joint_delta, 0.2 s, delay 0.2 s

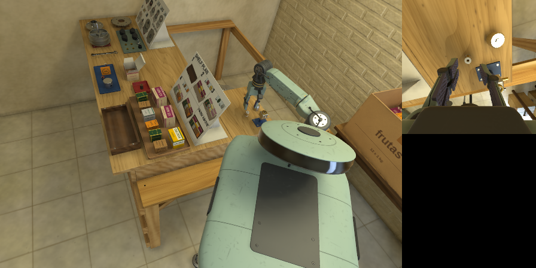R joints 35 112 -82 89 -67 98 -143, 734 120 85, -1 0 -100, 35 -94 0, 46. Torso joints 528. Base. Camera -363 210 1048, 64 9 -77, 26 -96 10

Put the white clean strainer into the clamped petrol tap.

R501493496508492491501500 B500500500
